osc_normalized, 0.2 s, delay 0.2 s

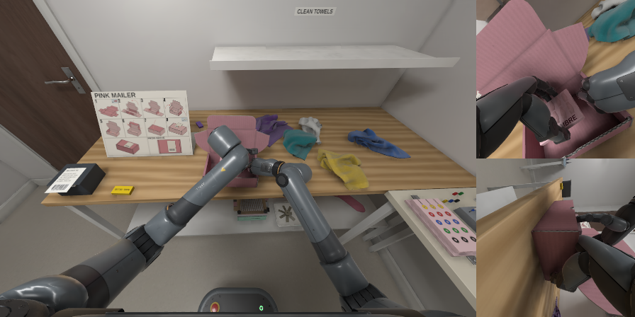R 601 -78 28, 77 9 -64, 3 98 17, 5, tips 14 36 122, 24 57 123, 6 59 124, -14 43 57. L 574 20 87, -1 -1 -100, -100 2 1, 71, tips 17 -5 124, 28 -92 125, 6 -92 125, -17 -93 121. Base. Head 0 46. Camera 129 0 564, 70 0 -72, 0 -100 0

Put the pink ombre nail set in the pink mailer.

[0.000, 0.000, 0.000, 0.000, 0.000, 0.000, 1.00, 0.000, 0.000, 0.000, 0.000, 0.000, 0.000, 0.000, 0.000, 0.000, 0.000, 0.000, 0.000, -0.001, 0.002, -0.136, 0.000, 0.000, 0.000, -0.17, 0.000, 0.000, 0.000, 0.000, 0.000, 0.000, 0.000, 0.000, 0.000, 0.000, 0.000, 0.000, 0.000, 0.000, 0.000, 0.000, 0.000]
